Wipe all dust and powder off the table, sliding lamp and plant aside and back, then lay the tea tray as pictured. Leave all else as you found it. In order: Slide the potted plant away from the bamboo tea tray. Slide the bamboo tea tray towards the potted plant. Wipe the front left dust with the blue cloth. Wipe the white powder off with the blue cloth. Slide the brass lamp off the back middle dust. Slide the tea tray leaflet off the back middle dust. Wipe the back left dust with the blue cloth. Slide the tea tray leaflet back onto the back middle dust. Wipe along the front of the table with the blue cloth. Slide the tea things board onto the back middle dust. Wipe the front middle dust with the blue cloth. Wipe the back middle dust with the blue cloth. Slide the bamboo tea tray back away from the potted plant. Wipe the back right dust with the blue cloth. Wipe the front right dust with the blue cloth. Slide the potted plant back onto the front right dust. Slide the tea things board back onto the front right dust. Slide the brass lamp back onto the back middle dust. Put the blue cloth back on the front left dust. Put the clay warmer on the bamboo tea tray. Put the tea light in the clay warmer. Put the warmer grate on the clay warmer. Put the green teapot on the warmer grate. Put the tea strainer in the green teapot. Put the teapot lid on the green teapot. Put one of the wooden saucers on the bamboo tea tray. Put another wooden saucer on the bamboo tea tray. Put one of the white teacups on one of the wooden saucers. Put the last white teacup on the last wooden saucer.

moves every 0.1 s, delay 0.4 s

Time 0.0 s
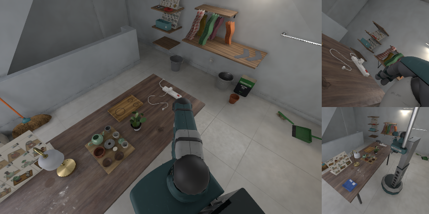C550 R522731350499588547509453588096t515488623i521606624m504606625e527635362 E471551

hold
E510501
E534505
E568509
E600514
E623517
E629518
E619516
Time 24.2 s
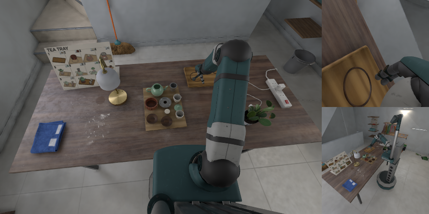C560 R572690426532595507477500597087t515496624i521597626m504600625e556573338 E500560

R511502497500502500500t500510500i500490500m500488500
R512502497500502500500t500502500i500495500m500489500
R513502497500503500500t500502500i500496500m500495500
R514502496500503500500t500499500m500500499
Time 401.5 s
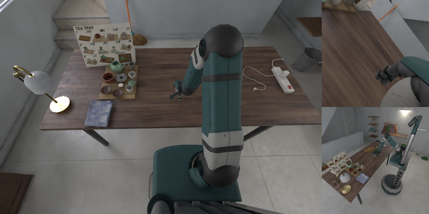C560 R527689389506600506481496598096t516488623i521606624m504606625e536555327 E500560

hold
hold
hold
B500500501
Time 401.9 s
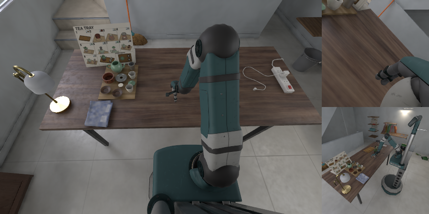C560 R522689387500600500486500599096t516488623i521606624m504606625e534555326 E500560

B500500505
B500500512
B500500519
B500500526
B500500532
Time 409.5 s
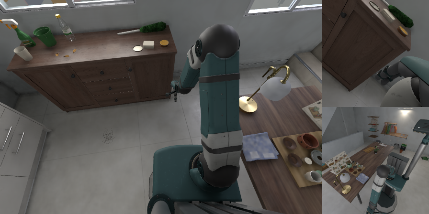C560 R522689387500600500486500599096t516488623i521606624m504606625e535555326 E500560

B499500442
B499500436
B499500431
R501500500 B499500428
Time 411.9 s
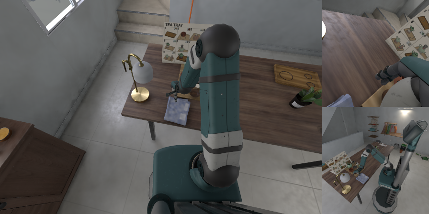C560 R522689387500600500486500599096t516488623i521606624m504606625e536555326 E500560

B500500480
B500500488
R499500499
hold
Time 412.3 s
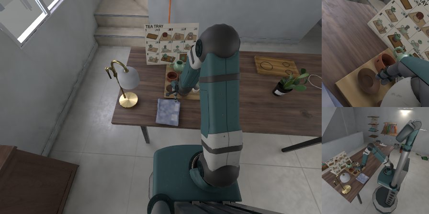C560 R522689387500600500486500599096t516488623i521606624m504606625e535555326 E500560

R500500500
hold
hold
hold
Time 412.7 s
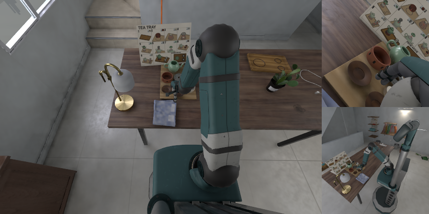C560 R522689387500600500486500599096t516488623i521606624m504606625e534555326 E500560

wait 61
R499500502
R494501510500501501500
R488502521500501502500
R482502533500502504500
R478503541500503505500
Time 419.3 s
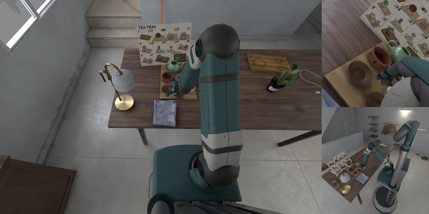C560 R522689387500600500486500599096t516488623i521606624m504606625e534555326 E500560

R476503545500504505500
R475503546500504505500
R475503546500504505500
R476503546501504505500
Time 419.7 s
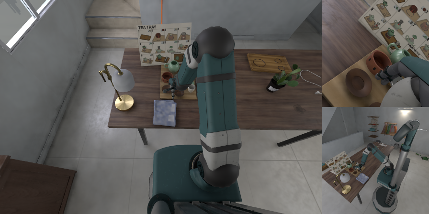C560 R517690395497600500488500599096t516488623i521606624m504606625e532558329 E500560

R476503545501504505500
R475503545501504505500
R476503544500504505500
R478503542500504505500
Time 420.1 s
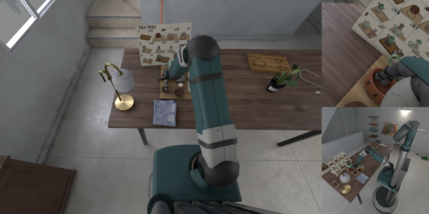C560 R505691417489599499494500600096t516488623i521606624m504606625e527571337 E500560

R483502532501504504500
R488501522501503503500
R494500511
R498500504
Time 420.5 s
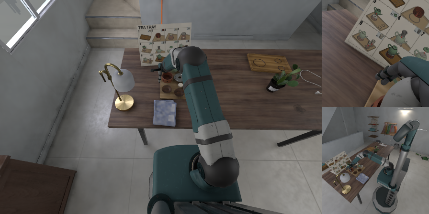C560 R496692434483599499499500600096t516488623i521606624m504606625e524582342 E500560

hold
hold
hold
hold
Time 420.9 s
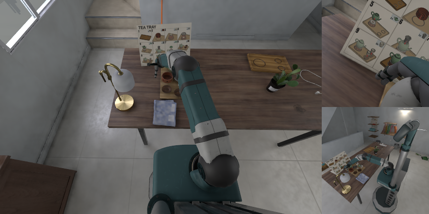C560 R491693444479598500503501600096t516488623i521606624m504606625e522592344 E500560

R501500500
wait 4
Ri499500500m500493500
Ri497500500m500467494
Ri495500499m501444473
Rm502450457
Rm500473461
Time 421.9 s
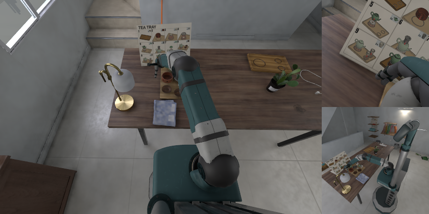C560 R491693444479598501503500600096t516488623i521606624m504606625e523592344 E500560

Ri498503499m501492476
Rm501498494
Rm501499495
Rm500500497
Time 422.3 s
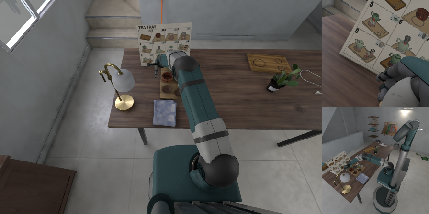C560 R491693444479598501503500600074t516488623i517602625m505552600e523592344 E500560

hold
hold
hold
R503510500
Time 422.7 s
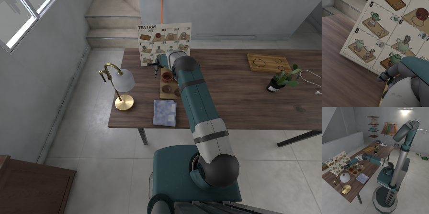C560 R491693444479598501503500600071t516488623i515605624m506543576e523592344 E500560

R505521501
R507528501500500499500
R508530501
R507526500
R505520500
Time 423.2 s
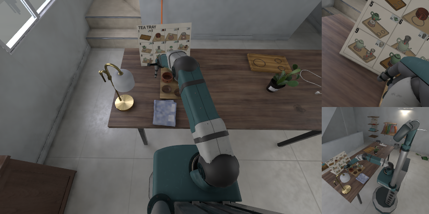C560 R491696444479598500503500600071t516488623i515605624m506544575e523595345 E500560

R503510500
R503503500500500500500
R506500500500500499500
R511500499
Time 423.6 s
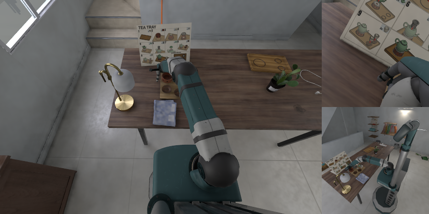C560 R494706444480598500503500600071t516488623i515605624m506544575e523602347 E500560

R514500499500500499500
R517499498500500498500
R523500497500500497500t499500500
R532500496500500496500
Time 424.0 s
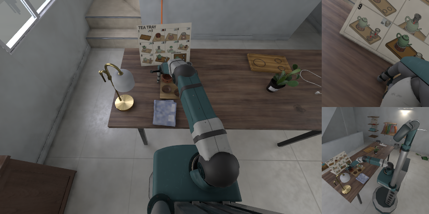C560 R496709444481598500503500600071t516488623i515605624m506544575e525604347 E500560

R537499496500500496500t496500500
R538499495500499495500i498500500
R538500495499499495500t495500500
R538499495499500495500
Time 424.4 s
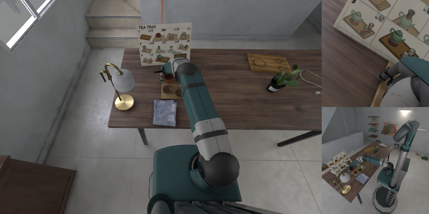C560 R504709443484599501503500600071t518488623i517606624m506544575e529601347 E500560

R538499495500500495500t495500499
R538499495500500495500i498500500
R538499495500500495500t495499499
R538499496500499495500t493499499
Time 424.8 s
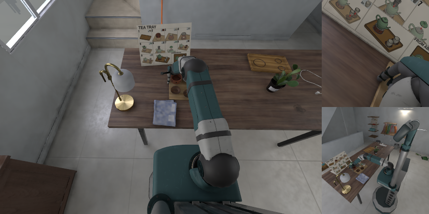C560 R520709441491600500502500600071t517488623i516606624m506544575e535597348 E500560

R538499495500499495500t496499499
R538500495499500495500t495500499
R538499495499500495500t495500499i499501500
R539499495500500495500t495501499
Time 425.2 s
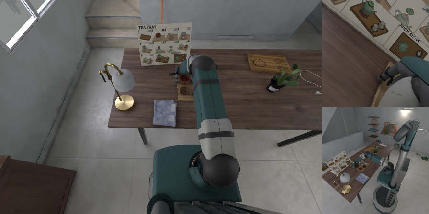C560 R535709439497600501502500600071t515488623i515605624m506544575e542594347 E500560

R539499495500500495500t497502500
R538499495500499495500t499503500
R539500495500499495500t498504501
R539500495500500495500t500503500
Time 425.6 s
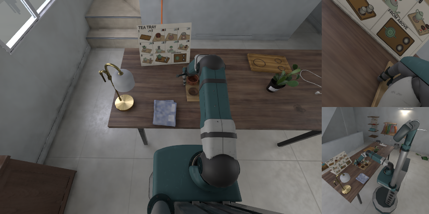C560 R550709437504600500501500600071t513488622i515606624m506544575e549593347 E500560

R539500495500500495500t497503500i499501499
R539500495500500495500t501501500
R539500495500500495500t500501500
R540500495500500495500t502500500i499503499
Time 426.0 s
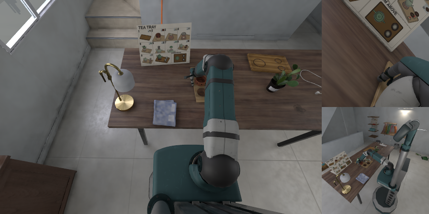C560 R566709435511599500501500600068t514491623i515605624m506544575e556592346 E500560

R539500495500500495500t497501500
R539500494500500495500t497501500
R538500494500500495500t497500500i498502499
R535500496500500495500t495500499
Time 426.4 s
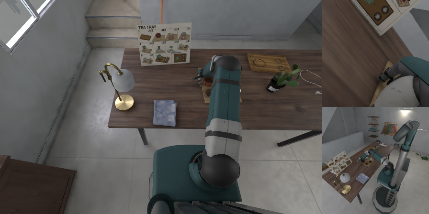C560 R581709433518598500500500600067t517492623i516604624m506544575e563593345 E500560

R528500497500499496500
R521500497500500497500t497499500i498500500
R512500498500500498500t497500499
Rt501499499i499499500
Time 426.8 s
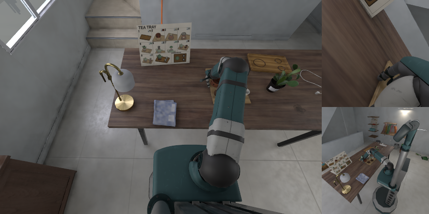C560 R595709431524597500500500600067t517493623i516607623m506544575e568594343 E500560

Rt496500499
Rt496500500
Rt498500500i499498501
Rt496500500
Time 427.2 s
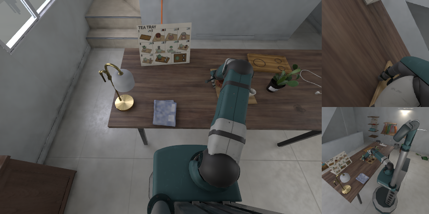C560 R604709430528596500500500600068t516493623i515607623m506544575e571595343 E500560

Rt498500500
R501498500t496500500i499498501
R495488500500500501500t498500500
R486475500500500502500t495500499
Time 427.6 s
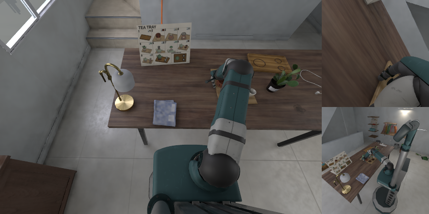C560 R604709430528596500500500600067t517493623i515607623m506544575e572595342 E500560

R476466497500499502500t498498500
R469464494500497501500t500496500i500502499
R460474488500494500500t501496500
R451488482500491498500t499497500i501503499
